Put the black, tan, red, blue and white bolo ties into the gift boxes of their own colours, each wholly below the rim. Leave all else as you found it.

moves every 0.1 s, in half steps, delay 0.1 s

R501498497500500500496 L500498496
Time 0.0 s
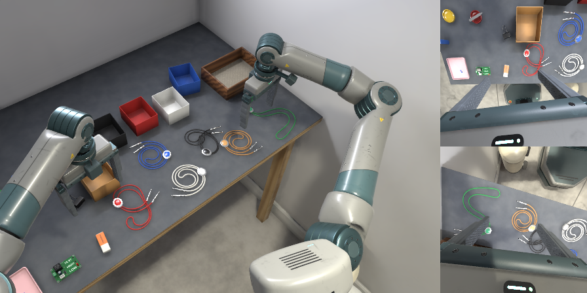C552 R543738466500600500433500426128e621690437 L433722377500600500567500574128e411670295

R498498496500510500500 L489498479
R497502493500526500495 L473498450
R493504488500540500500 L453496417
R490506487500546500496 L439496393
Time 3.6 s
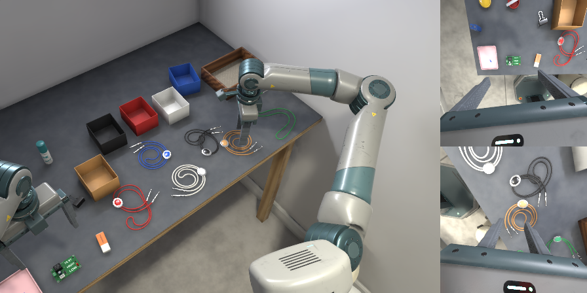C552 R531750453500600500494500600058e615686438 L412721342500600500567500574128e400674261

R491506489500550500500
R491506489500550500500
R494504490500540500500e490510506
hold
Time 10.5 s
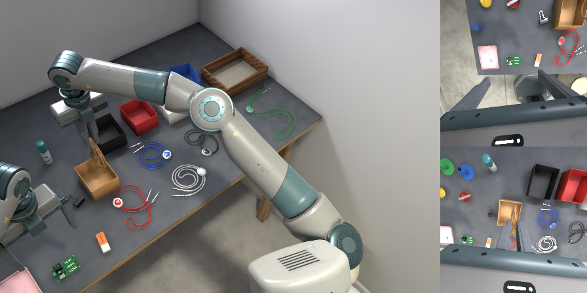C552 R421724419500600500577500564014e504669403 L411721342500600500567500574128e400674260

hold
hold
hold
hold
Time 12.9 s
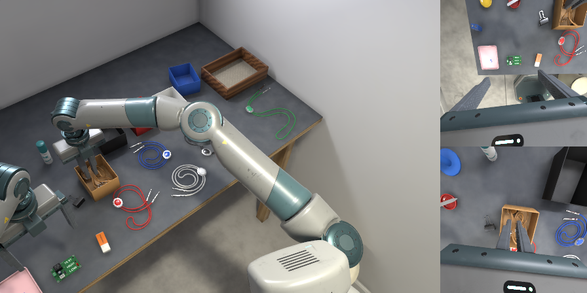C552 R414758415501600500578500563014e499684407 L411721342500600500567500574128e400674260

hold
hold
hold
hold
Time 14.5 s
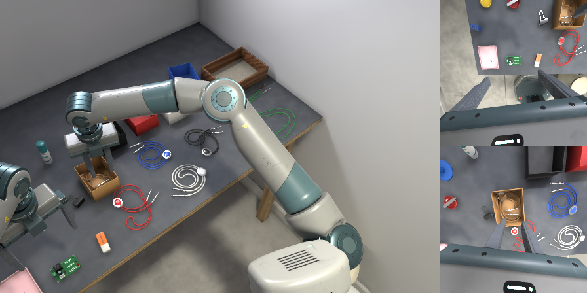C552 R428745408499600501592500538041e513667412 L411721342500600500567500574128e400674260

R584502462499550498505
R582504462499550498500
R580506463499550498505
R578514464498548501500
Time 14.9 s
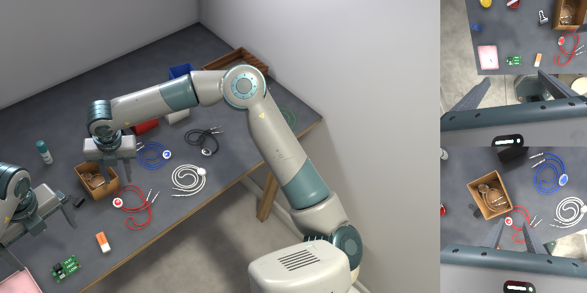C552 R441745402500600501599500510050e524659415 L411721342500600500567500574128e400674260

R575522467498548501503e541466501
R570530470498546501500
R559532474499542498500
R540524482499528498500
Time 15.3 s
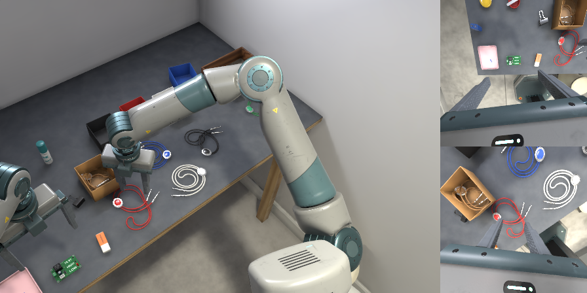C552 R453748396499600501599501483058e532652415 L412721342500600500567500574128e400674260

hold
hold
R506500498
R504498498
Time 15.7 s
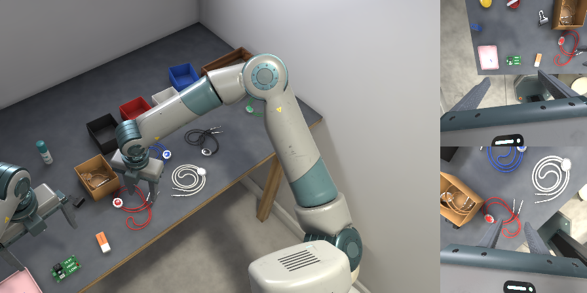C552 R457752394500600500596500471058e533650414 L411721342500600500567500574128e400674260

hold
R502510499
R501534497e488534522
R503558497e480550530
R501572497
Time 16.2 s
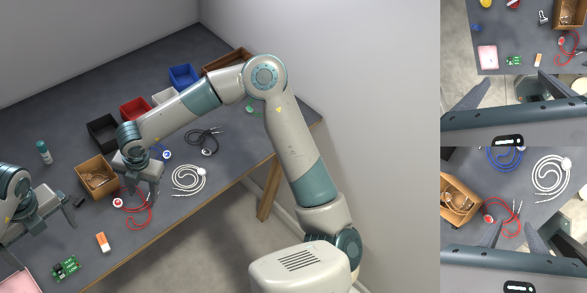C552 R458753394500600500596500471058e533652415 L412721342500600500567500574128e400674260

R502572499
R504564498
R503546497
R504526498
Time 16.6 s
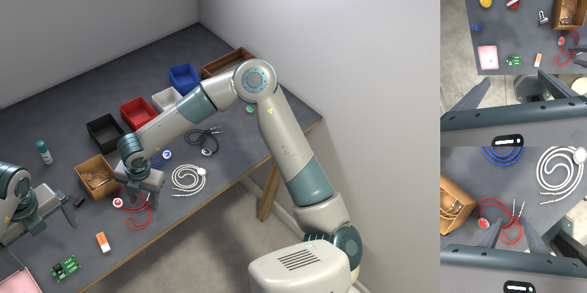C552 R457765394500600500596500471058e529659418 L411721342500600500567500574128e400674260

R502510499
hold
R502500499500502500460
R502500499500502500460
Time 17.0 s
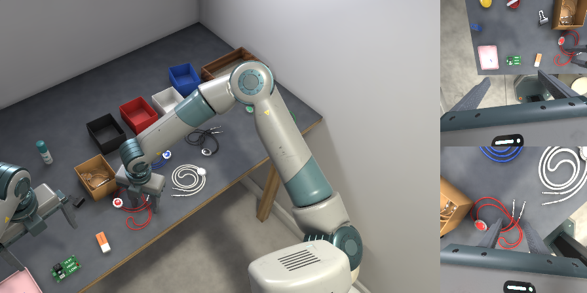C552 R458768393500600500596500471058e528660419 L412721342500600500567500574128e400674260

R502500499500500500471
hold
hold
hold
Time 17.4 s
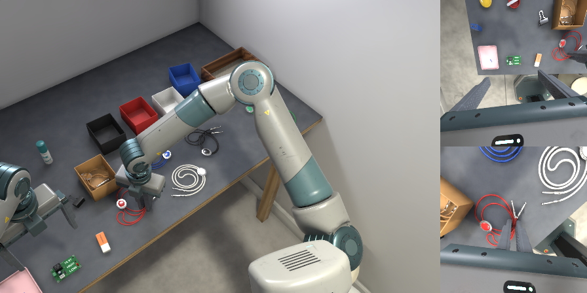C552 R457768393500600500596500471012e528660419 L412721342500600500567500574128e400674260

hold
hold
hold
hold
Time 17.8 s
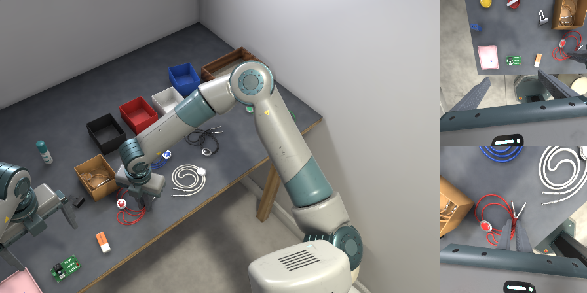C552 R457768393500600500596500471012e528660419 L412721342500600500567500574128e400674260

hold
R500500500
hold
hold
hold
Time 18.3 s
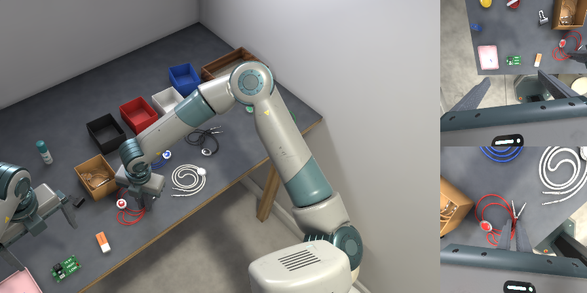C552 R457768393500600500596500471012e528660419 L412721342500600500567500574128e400674260

R502500499500500500497
hold
R502500499500500500497
hold
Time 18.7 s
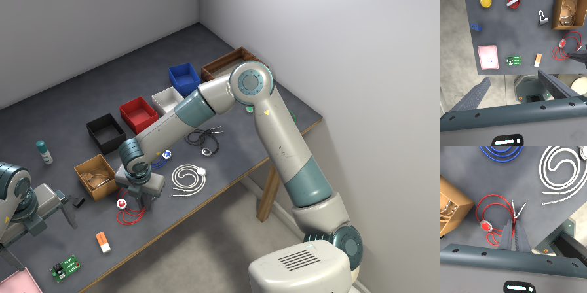C552 R457768393500600500596500471007e528660419 L412721342500600500567500574128e400674260

R503484501
R503458501
R502428499
R502404499
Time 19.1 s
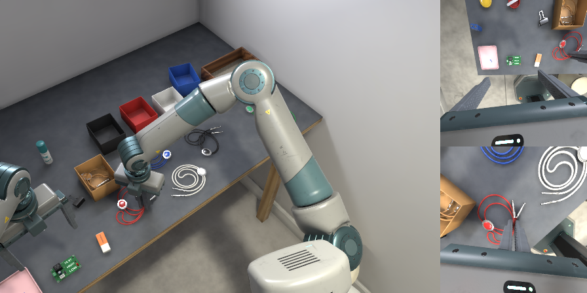C552 R457765394500600500596500471007e529660419 L411721342500600500567500574128e400674260

R503392503
R501386508
R498384522500494500500
R495378536500484500500
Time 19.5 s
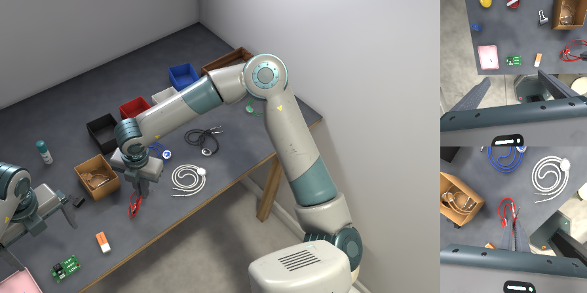C552 R457748394500600500596500471007e534653417 L412721342500600500567500574128e400674260

R494378550500474500500
R492380559500470500500
R494396559500472500500
R494416550500478500500
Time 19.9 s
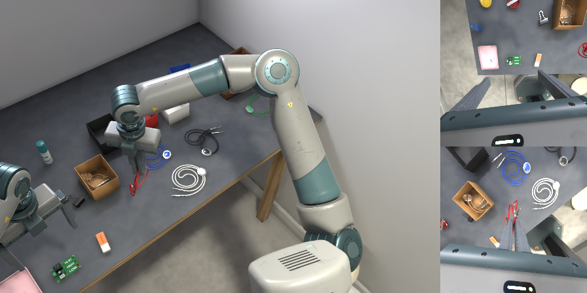C552 R456728403500600500599500484007e539650417 L412721342500600500567500574128e400674260

R496444534500484500500
R499468518
hold
hold
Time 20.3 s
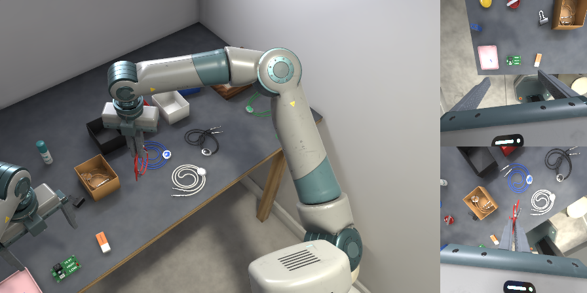C552 R455720408500600500600500493007e540649417 L412721342500600500567500574128e400674260

hold
hold
hold
hold
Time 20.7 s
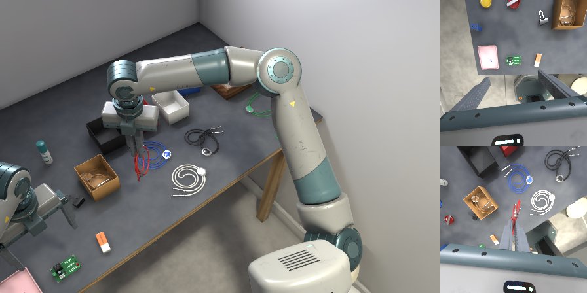C552 R455719408500600500600500493007e540649417 L412721342500600500567500574128e400674260

hold
hold
hold
hold
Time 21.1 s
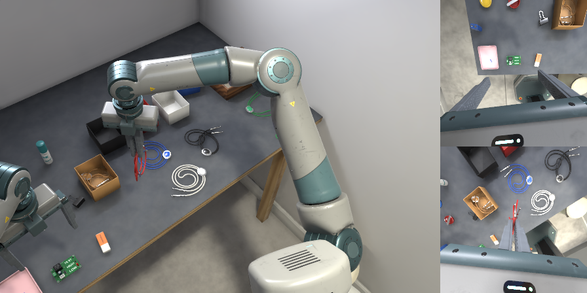C552 R455719408500600500600500493007e540649417 L412721342500600500567500574128e400674260

hold
hold
hold
hold
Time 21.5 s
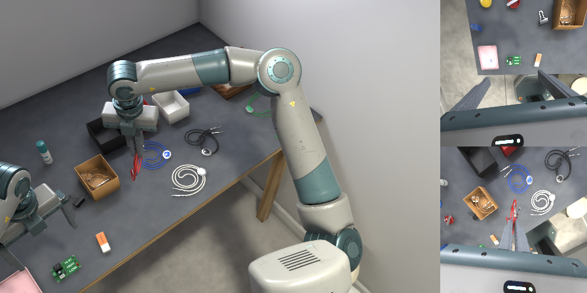C552 R455719408500600500600500493007e540649417 L412721342500600500567500574128e400674260

hold
hold
hold
hold
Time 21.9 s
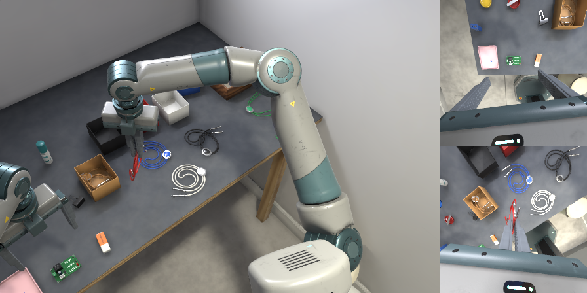C552 R455719408500600500600500493007e540649417 L412721342500600500567500574128e400674260

hold
hold
hold
hold
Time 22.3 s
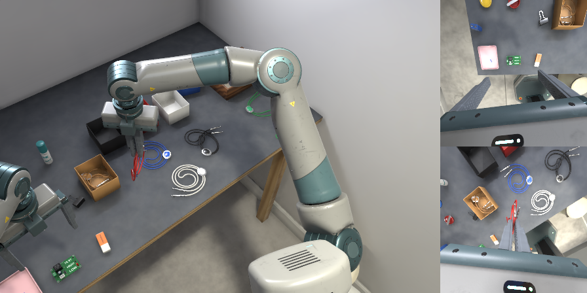C552 R455719408500600500600500493007e540649417 L412721342500600500567500574128e400674260

hold
hold
hold
hold
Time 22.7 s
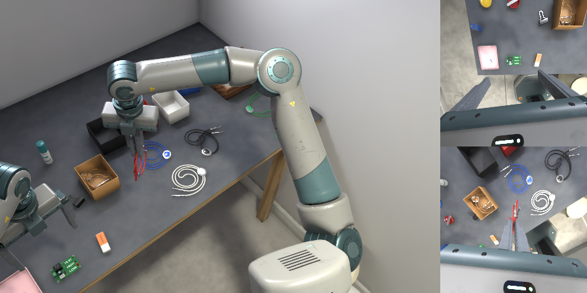C552 R455719408500600500600500493007e540649417 L412721342500600500567500574128e400674260

hold
hold
hold
hold
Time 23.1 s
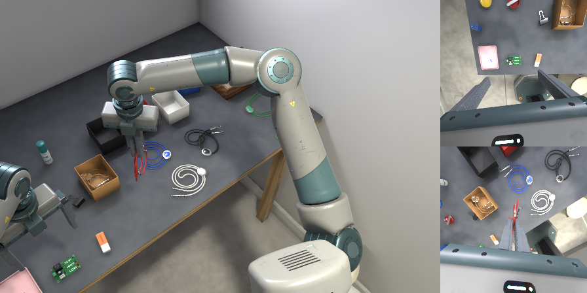C552 R455719408500600500600500493007e540649417 L412721342500600500567500574128e400674260

hold
hold
hold
hold
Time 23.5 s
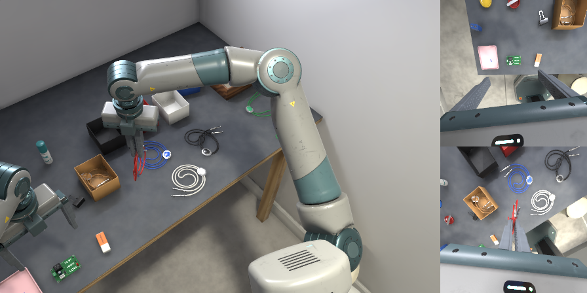C552 R455719408500600500600500493007e540649417 L412721342500600500567500574128e400674260

hold
hold
hold
R495500526503492501500
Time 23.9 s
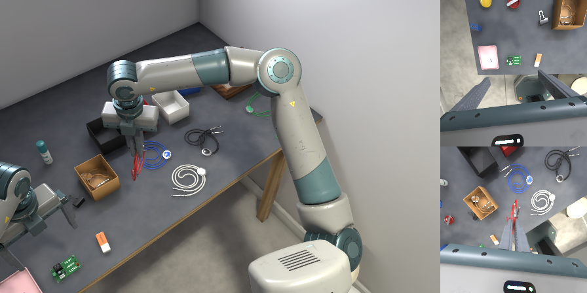C552 R455719408500600500600500493007e540649417 L412721342500600500567500574128e400674260

R490502554503482503500
R480504590507472506500
R478506615507464508500e488538524
R473506630509458507500
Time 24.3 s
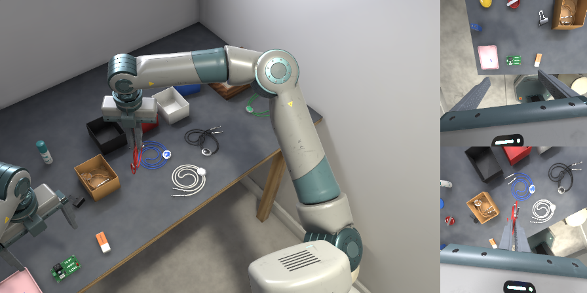C552 R452720417498600502600502503007e539652419 L411721342500600500567500574128e400674260

R473506636511456506500
R471506637514456507500
R470506638514456507500
R470508638514456507500
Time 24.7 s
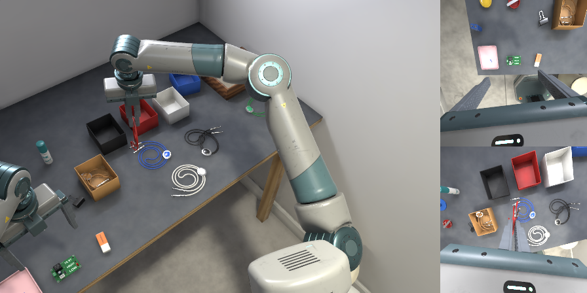C552 R448721440494600506596504528007e537659423 L412721342500600500567500574128e400674260

R470506638513456505500
R473506634515458505500
R474506627515460505500
R478506604515466505500
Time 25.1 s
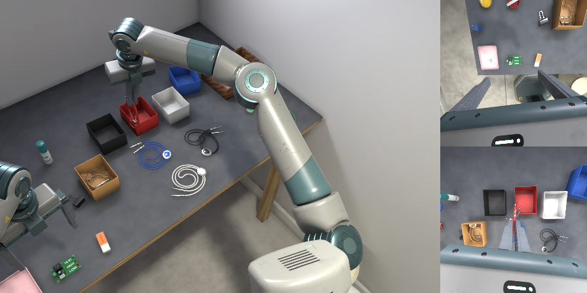C552 R443723462489599510586504550007e531667425 L412721342500600500567500574128e400674260

R485504580512474504500
R491500547
R496498523505492502500
R500498506
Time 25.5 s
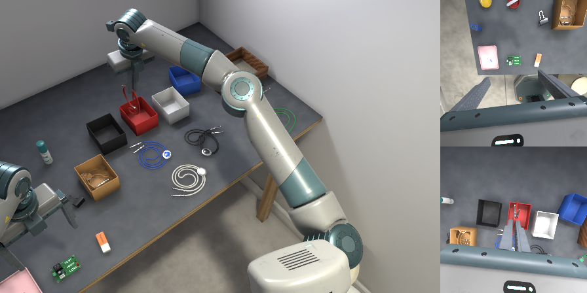C552 R441723475486598514578503562007e523674424 L412721342500600500567500574128e400674260

hold
hold
hold
hold
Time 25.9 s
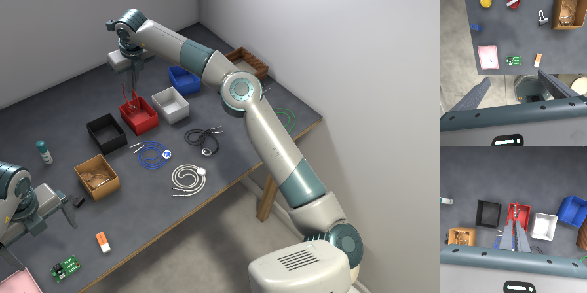C552 R440723476485598514578503563007e523674423 L412721342500600500567500574128e400674260

hold
R503496497
hold
hold
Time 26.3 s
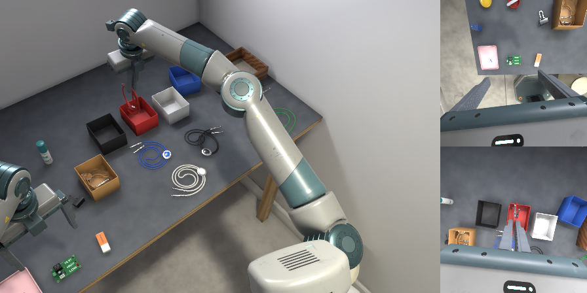C552 R440723475485598514578502563007e523674424 L412721342500600500567500574128e400674260

R503498497
hold
hold
hold
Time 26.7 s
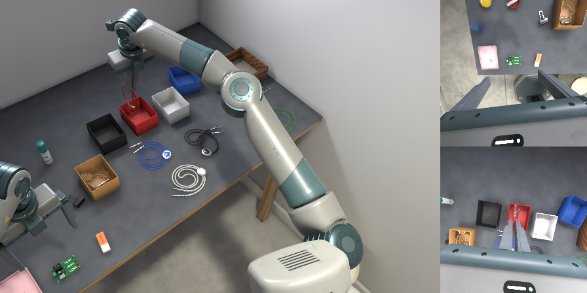C552 R440723475485598514578503563007e523674423 L412721342500600500567500574128e400674260

hold
hold
hold
hold
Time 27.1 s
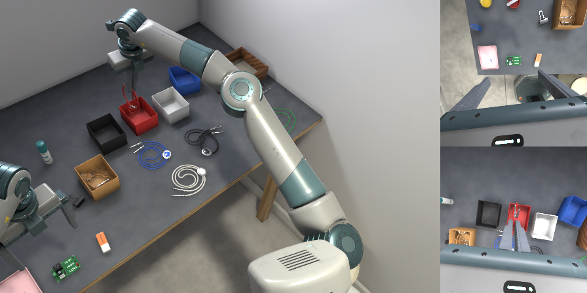C552 R440723475485598514578503563007e523674423 L412721342500600500567500574128e400674260

hold
hold
hold
hold
